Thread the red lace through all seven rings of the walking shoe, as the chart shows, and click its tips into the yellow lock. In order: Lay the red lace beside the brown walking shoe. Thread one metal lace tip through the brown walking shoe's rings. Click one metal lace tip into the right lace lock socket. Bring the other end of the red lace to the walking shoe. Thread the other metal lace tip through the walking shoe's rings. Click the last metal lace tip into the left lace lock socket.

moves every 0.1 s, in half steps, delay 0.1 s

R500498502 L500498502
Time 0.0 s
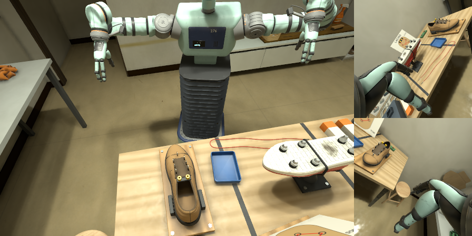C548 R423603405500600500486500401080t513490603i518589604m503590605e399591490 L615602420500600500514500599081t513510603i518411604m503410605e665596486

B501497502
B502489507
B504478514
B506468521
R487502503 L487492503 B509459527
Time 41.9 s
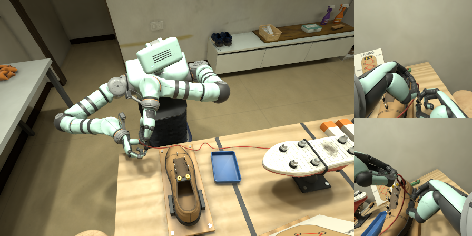C548 R462650342598519491491497400000t514531590i516546591m506537559e354660393 L459633342460579454455527585000t515466590i516455591m505462554e535629400

Rt500498500m500500502
hold
hold
hold
Ri500499500
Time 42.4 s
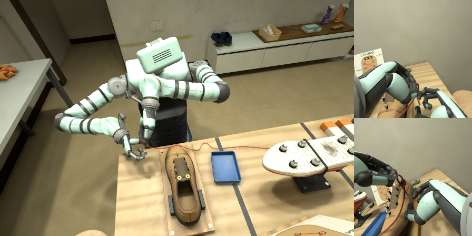C548 R462650342598519491491497400007t514526590i515554592m506536562e354660393 L459633342460579454455527585000t515466590i516455591m505463554e535629400

R495496503
R484494504
R476490504
R476490504
R476492504
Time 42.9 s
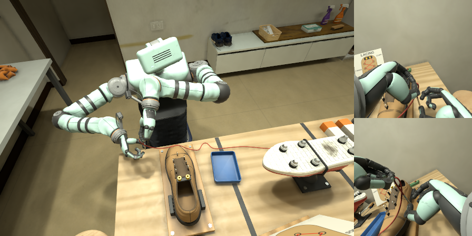C548 R459650342598519491491497400006t514526590i515553592m506536562e351658395 L459633342460579454455527585000t515466590i516455591m505462554e535629400

R476492504
R482492506
hold
R500496502
hold
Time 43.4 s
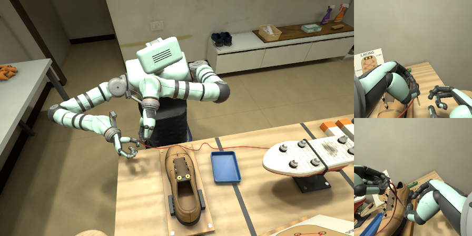C548 R454648343598519491491497400006t514526590i515553592m506536562e347653400 L459633342460579454455527585000t515466590i516455591m505462554e535629400

hold
hold
hold
hold
hold
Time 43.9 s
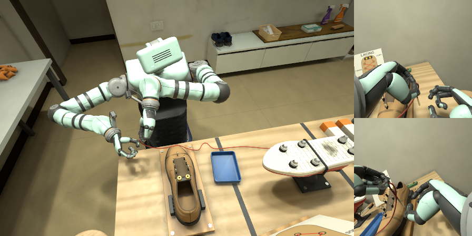C548 R454648343598519491491497400006t514526590i515553592m506536562e347653400 L459633342460579454455527585000t515466590i516455591m505462554e535629400

hold
R518500503501500504500
R535502501500500506500
R533502500
R524500502500500502500
